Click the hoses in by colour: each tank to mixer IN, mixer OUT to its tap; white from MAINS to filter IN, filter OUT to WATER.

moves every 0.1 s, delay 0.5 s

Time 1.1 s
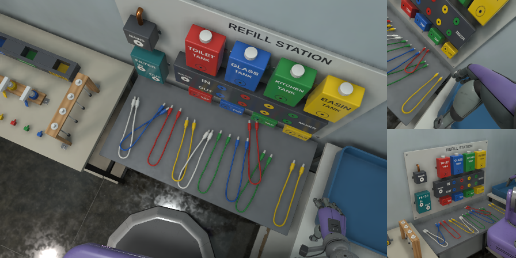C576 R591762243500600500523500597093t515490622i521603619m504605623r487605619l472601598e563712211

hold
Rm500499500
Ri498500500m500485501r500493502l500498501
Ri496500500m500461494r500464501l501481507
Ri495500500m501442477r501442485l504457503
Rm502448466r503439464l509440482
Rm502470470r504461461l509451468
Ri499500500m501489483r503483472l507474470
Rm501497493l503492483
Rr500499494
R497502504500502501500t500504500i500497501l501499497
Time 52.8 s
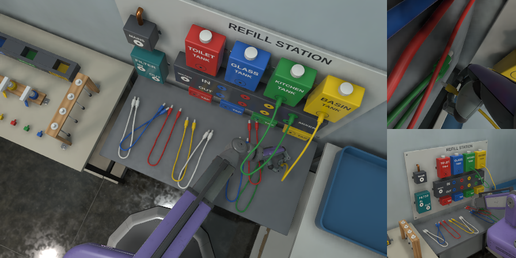C576 R585814290564537432569512572000t518535603i519557602m506534581r492530574l483532565e521776285

R478493508524509512500i506476478m500499496r500499496l500500498
R477494507526511513500
R476494509527512513500m500500497r500500496
R475491510527512512500
R474489512526513512500
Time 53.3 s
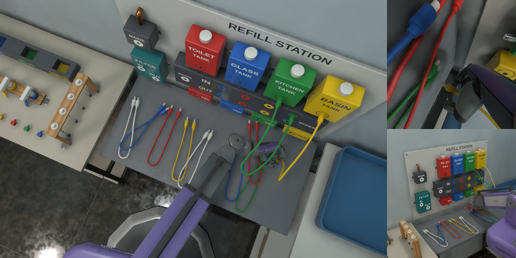C576 R577810294557552436572506569000t517537604i519558604m507532575r492529568l484531559e517768286

R473487515526514512500t504524482i506476479m500501499l500501500
R473484518526516512500t504520486i505479483m500500499r500500497l500501499
R473480520526516512500t504522484i505478481
R474475521524517511500t504524481i506476478r500501498l501500501
R475468522524518509500t505525480i507475477
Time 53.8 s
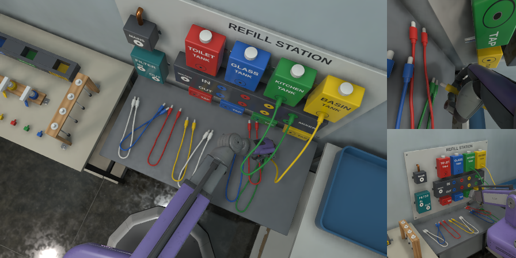C576 R564807300531586460585494553000t517537604i519558604m507532571r492528565l483530557e513755283

R476460522522519507500t505526480m500501500
R476453521521520505500
R477448518518521501500
R479445515514521496500
R487444509510520490500
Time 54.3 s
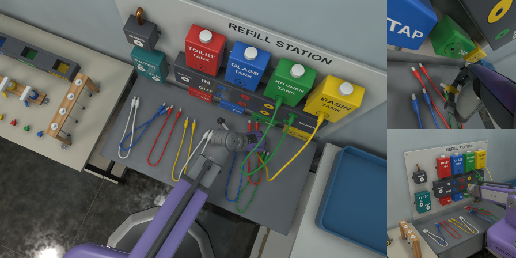C576 R549797312507600497597494523000t517537604i519558604m507532570r492529564l483531556e507742283

R499443502508518483500
R513447492504516477500
R525454485500513473500
R530463486498509475500
R527474492497506480500
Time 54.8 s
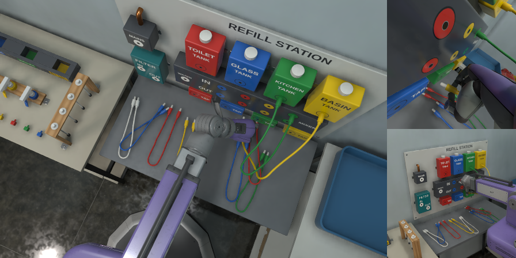C576 R539771321513597523598490485000t517537604i519558604m507533570r492529564l483531556e494724288

R519484500497503487500
R512493505498502493500
R506498506
hold
hold
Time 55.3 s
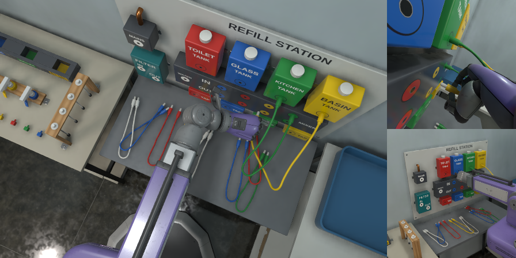C576 R550749317552584519583456467000t516537604i519558604m507533570r492529564l483531556e491720290

hold
hold
hold
R501500499
hold
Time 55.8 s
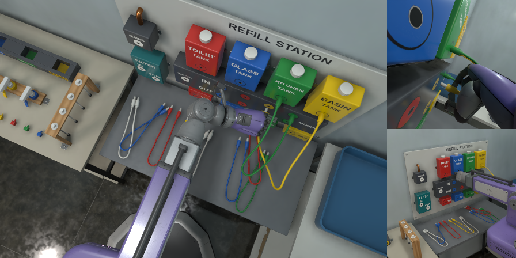C576 R553747319557580516580450466000t516537604i519558604m507533570r492529564l483531556e493721293

R501499499
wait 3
R502502501499500500500
R504504503499499500500
R506504505499499500500
R506503507500499500500
R504501507505497498500
R502500506509496496500
R501499505511496495500
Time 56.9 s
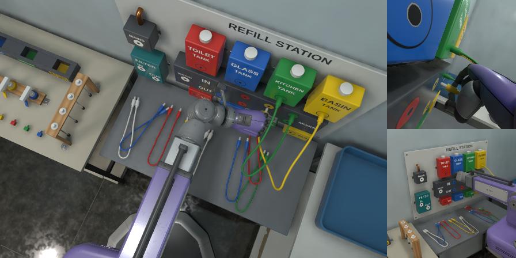C576 R554748319557581516580450466000t516537604i519558604m507533570r492529564l483531556e493721294

R502499507510498496500
R502499510507500497500
R503500512504503498500
R503500513503503499500
R504500515503502499500
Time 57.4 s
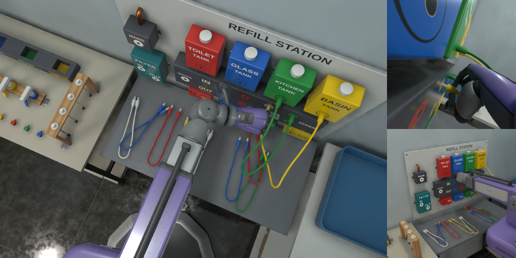C576 R556749322559577524580450466000t515537603i519558604m507533570r492529564l483531556e494724293

R503500514502501499500
R502500513
R502500512
R503499512
R504499511
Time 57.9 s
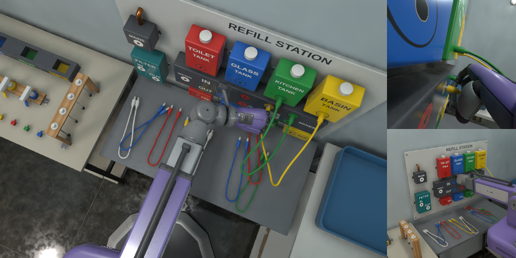C576 R557749325563572530577450459000t512538602i519558604m507533570r492529564l483531556e495726295

R504499510498499501500
R503499508496498501500
R501498506495497502500
R500499503495497502500
R499499501496497502500
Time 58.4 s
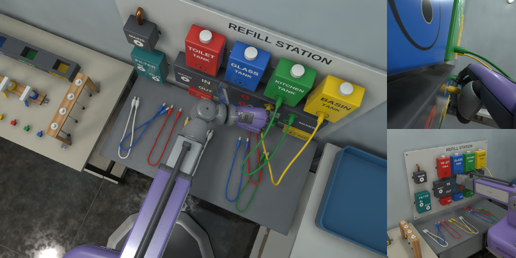C576 R558749325564571531576450457000t511539602i519558604m507533570r492529564l483531556e495727296

hold
R499498502
hold
hold
R500498504
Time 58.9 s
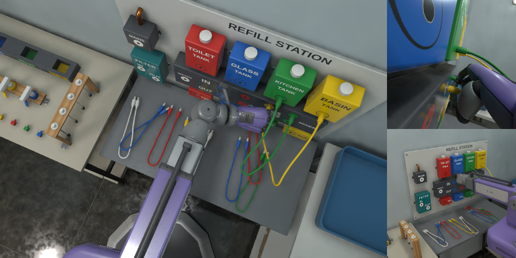C576 R558749325561574529578450463000t513539603i519558604m507533570r492529564l483531556e495725294

R501497506
R502497509
R503496511499498500500
R504496511
R505496511499497500500
R505496511
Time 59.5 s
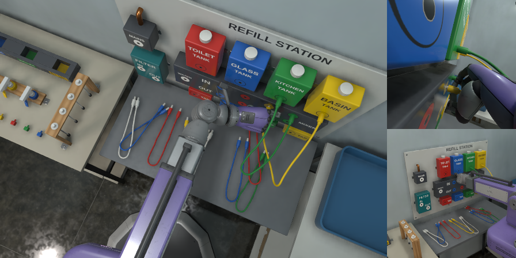C576 R558749325560574529579450464000t513539603i519558604m507533570r492529563l483531556e495725294

R505495510498498501500
R502495510t510526477i506476477l500500501
R500495510
R496495510500500500500t511528475
R494496511501501499500
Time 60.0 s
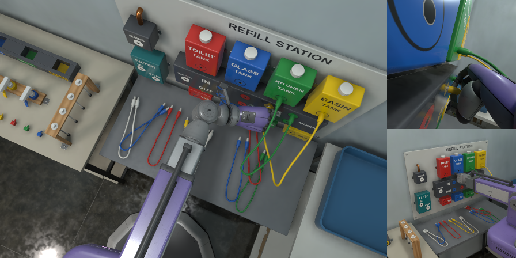C576 R558749325560574530579450465000t511538604i519555603m507532569r492529563l483531556e496725294

R493497511502502499500
R493498512502502499500
R493498512
R493499510500501499500
hold
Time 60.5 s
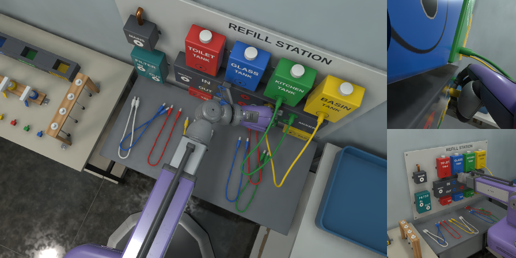C576 R560749326560575529579450465000t511541605i520550601m507532568r493529562l482531556e497725295

R494499509t511526474i506478479
R495499509499498500500
R496498508498498500500
R496497507498498500500
R496497505498498499500t510526473i506477477
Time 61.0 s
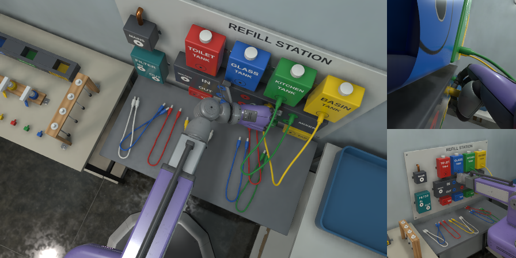C576 R560749326561573529578451461000t512542605i520551601m507532568r493529562l482531556e496725297

R494496503
R493496501499498499500
R492496500
hold
hold
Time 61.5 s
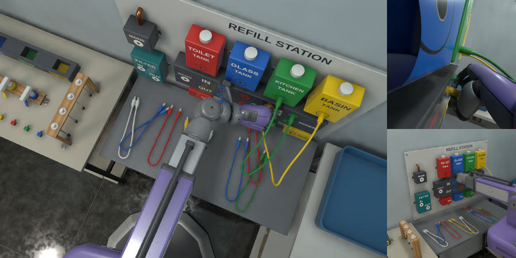C576 R560749326560575529579451463000t512543606i520551602m507532568r493529562l482531556e497725296

hold
Rt510524476i506478478m500501502r499500502l501500502
Rt508515485i503488489m499501507r499500506l501499504
Rt506497496i500505500m499503513r499502513l500501511
Rt504487498i498514503r499502510
Rt505485498i498515503m499502512r499502509l500501507
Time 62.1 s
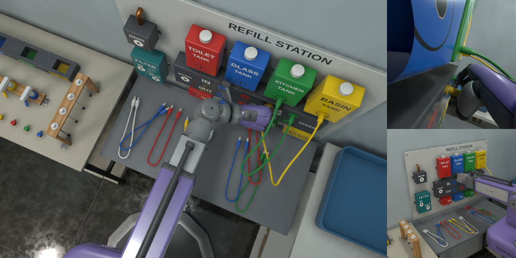C576 R559749326560575528579450464000t512543606i520552602m507532569r493529562l482531556e496725295

Rt504489497i498512502m499502510
Rt502495499i499504501m500502505r499502506l500501502
Rt501500500i500499500m500502505r499502507l500501502
R501499500t500502500m500502505r499503507l500501502
R499496499t499502500m500502506r500502506l501501503
R495491498m500502506
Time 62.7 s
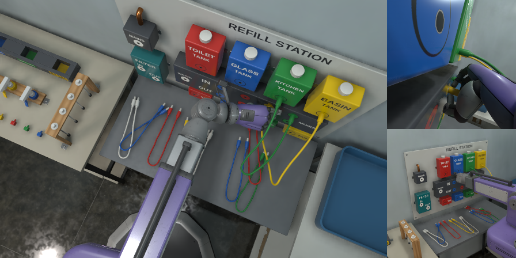C576 R557748326560575529579450465008t517528604i518567605m506535582r492530574l482531566e495724295

R487486496m500501503l500500502
R479484493m500500499r500500499
R474484490m500499498r500499496
R471489489500500501500m500499498
R471498491501500504500
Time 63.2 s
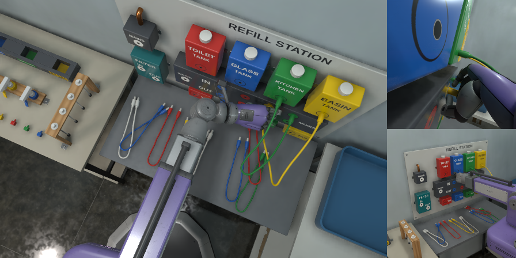C576 R556746326560574529579450465008t517528604i518567605m506537588r491532582l482533570e494723295

R472511494502501509500
R476530498503501516500
R480546501504500520500
R487557500504501521500
R494562497502501519500
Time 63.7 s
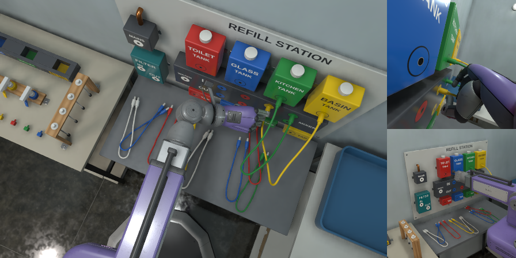C576 R543741322559575529580451465008t517529604i518567605m507536587r491532579l482532571e484718290

R502564494501501516500
R507564492501501513500
R509565490501501511500
R510564490500501509500
R510565489500501508500
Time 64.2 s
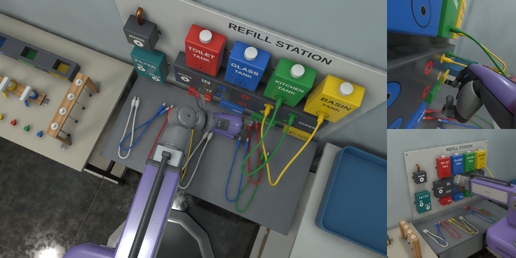C576 R534765322535588533590479461008t517529604i518566605m507536587r491532579l482532571e483725289

R510561490500500506500
R507553491500500504500
R505540494500500503500
R502525497
R501513498
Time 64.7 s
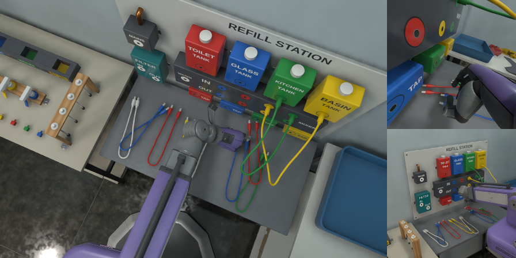C576 R537798318519592534591496459008t517529604i518566605m507536587r491532579l482532571e492747286

R500504499
hold
hold
hold
R502503498499501500500
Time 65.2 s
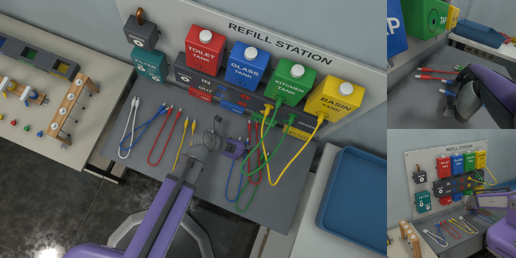C576 R539817315515593535591500459008t517529604i518566605m507536587r491532579l482532571e495761285

R504507497498502501500
R505513497497503501500
R505515498
R503513499499501500500
R501508499
R500504499
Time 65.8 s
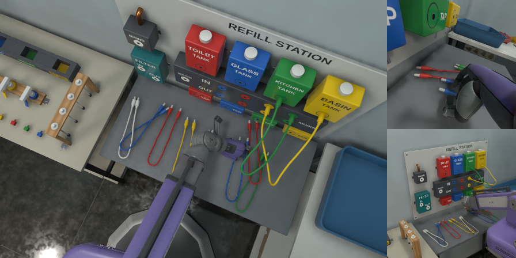C576 R540818315515593533591500458008t517529604i518566605m507536587r491532579l482532571e496763286

hold
hold
hold
Rt500502500i500498500
Rt500505500i500496500
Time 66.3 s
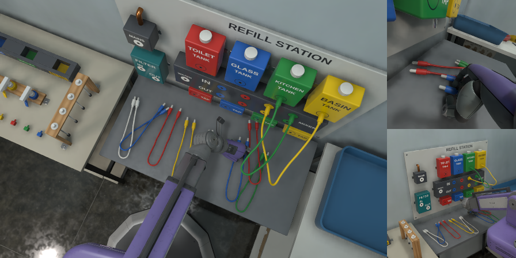C576 R541824314515594531590500456007t517529604i518566605m507536587r491532579l482532571e497767287

hold
Ri500496500
Ri501496499
Rt500502500i501496499
Rt500499499i500498499r500499499
Rt501511494i502489493m500499497r500499496l501500498
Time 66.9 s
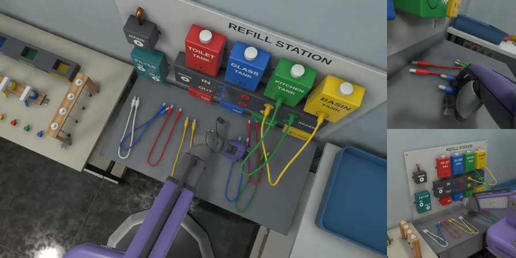C576 R541824314515594531590500456003t518532604i518563604m507536587r491532579l482532571e497767287

Rt502521488i504480485m500498496l502499496
Rt503526484i506478481m500498496r500499496
R501498500i505479483m500498496r500499496l502499496
R501494500t503527481i505478483m500498496r500499496l501499496
R500486500i505479484m500498496r500499496l501499496
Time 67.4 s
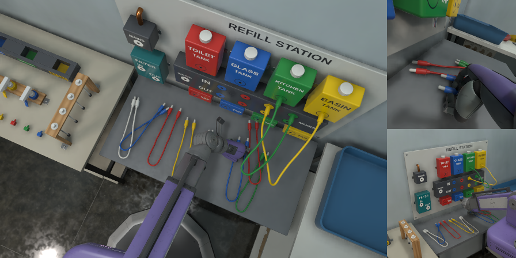C576 R541824314515594531590500456000t518533603i519559603m507536587r491531578l482532570e497767287

R499472501499500500500t502523483i504481487m500499496r500499496l501499496
R497459502t502519487i504484490m500499496r500499496l501500496
R495447503499500501500t501514490i502488493m500499496r500499496l501500496
R494440504499500501500i503487492m500499496r500499496
R493436505498499501500t502518487i503484489m500499496r500499496l500500498
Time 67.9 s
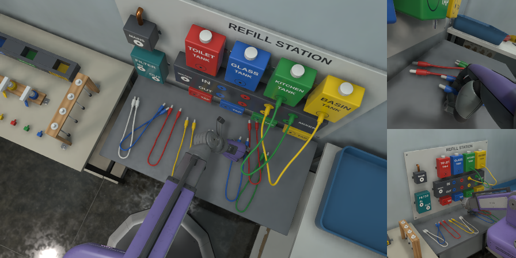C576 R541821314515594531590500456000t518535604i519558603m507533580r491530573l483530563e497765287

R491436506t502520484i503481486m500500496r500500496l500501499
R489435507t503523481i505479484r500500496
R487436508500499500500t503525479i505478482m500501498l500501500
R485437509501498501500t504526477i506477480m500501498r500500497
R484438510502498502500
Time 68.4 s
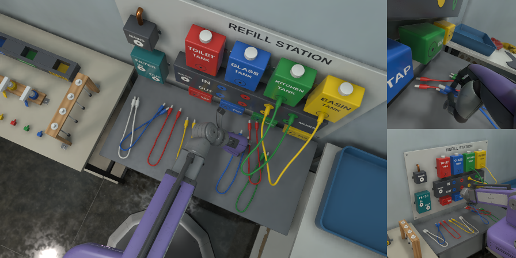C576 R539796316514595529590500457000t518536605i519559604m507531574r492528568l484530558e495743288

R485437509503499504500i506477481
R488438508505499507500
R490439507507499512500
R492442506510499517500
R494449506513500522500
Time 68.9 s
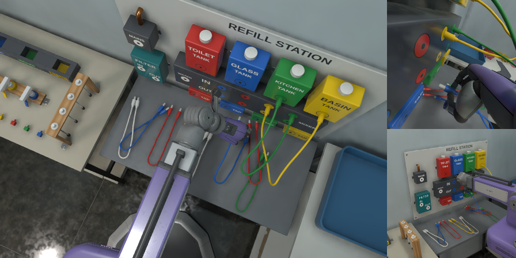C576 R532763320512595529591502459000t519536604i519558603m507532570r492528565l483531556e490716290

R496458507514500523500
R499469510511500520500
R502480512508500514500
R504491512504500507500
R504497510
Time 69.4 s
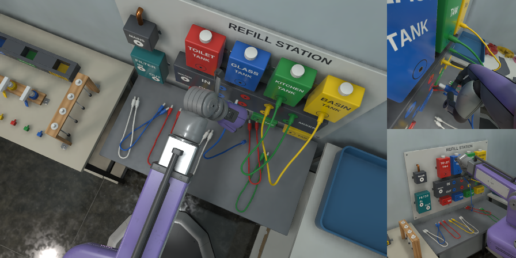C576 R526734324490590542588528461000t519536605i519558603m507533570r492528565l483531556e495689288

Ri506477482
R501500501t502522481i505480486m500500499r500500497l501500500
Rt501518485i503484490m500499498r500500496l500500498
Rt500514488i502487493
Rt500513489i502488493m500500499r500500498l501500500
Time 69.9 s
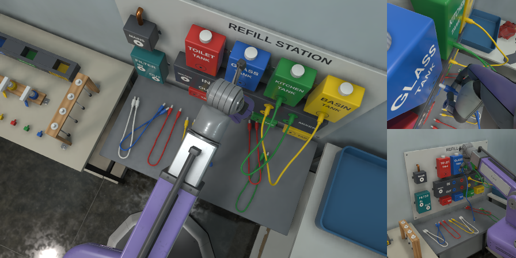C576 R526725330472581552580550466000t519536605i519558603m507533570r492528565l483531556e504679289

R500499500m500500501l501500502
R501500502499500501500
R501501505
R502501507500502500500t505512490m500501501r500501500l500500502
R503500507503504498500
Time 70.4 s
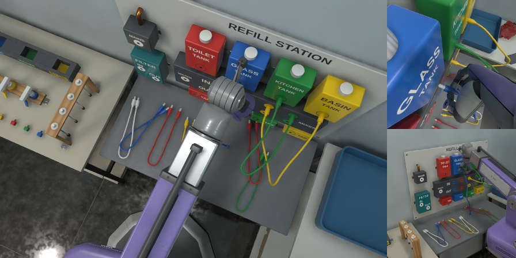C576 R526725331472580553580550466000t517537605i524559605m507532568r492528562l483531554e504680290

R503498504507507497500t506512490i494488492
R502497503509509496500
R502497504507508496500
R504498507504507498500t507515488i501485491
R505499510501506499500t506517486i504483489
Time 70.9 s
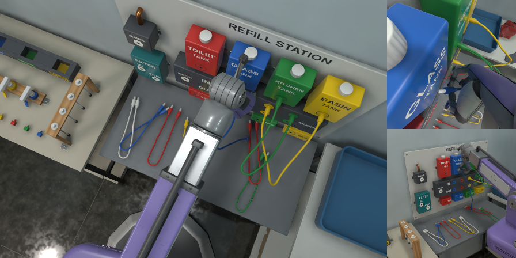C576 R527726334474580554579550464000t515537604i528558604m507532570r492529564l483531556e504680292

R505499511500505500500t505520483i505480486
R503499510499504500500t502522481i506478484
R503499508500503500500t500524479i506476481
R502499507500502500500t501525479i506475480
hold
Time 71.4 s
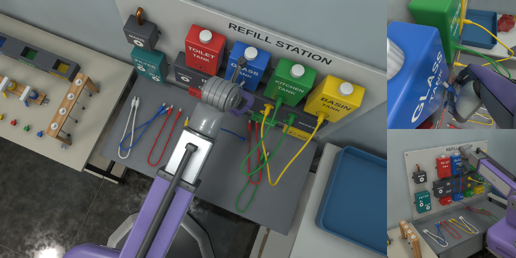C576 R528725336485576564577550459000t521537604i519560605m507533570r492529564l483531556e501682292

R502500505
R503501505499499501500
R503502504499498501500
R503502503499497501500
R502502500499495500500
